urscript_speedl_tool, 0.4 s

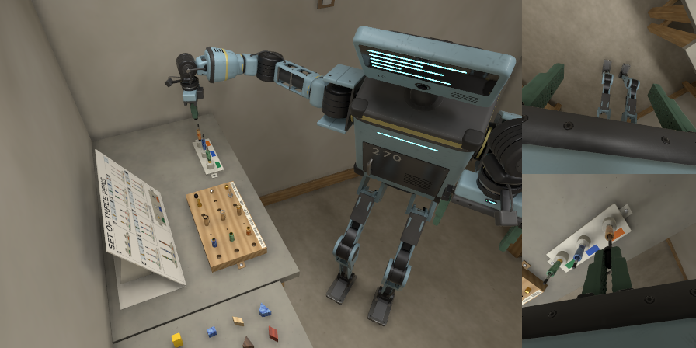R -281 816 1228, 0 100 0, -1 0 100, 8. L 395 576 444, 0 100 0, -85 0 53, 110. Base. Camera 988, -1 68 73, 100 2 0

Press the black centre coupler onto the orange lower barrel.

speedl(in_tool([-0.008, 0.002, 0.055, 0.00, 0.00, 0.00]), a=5) # right
rq_move(255) # right
speedl(in_tool([0.000, 0.000, 0.000, 0.00, 0.00, 0.00]), a=5) # left
rq_move(0) # left
set_base([0.000, 0.000, 0.000])
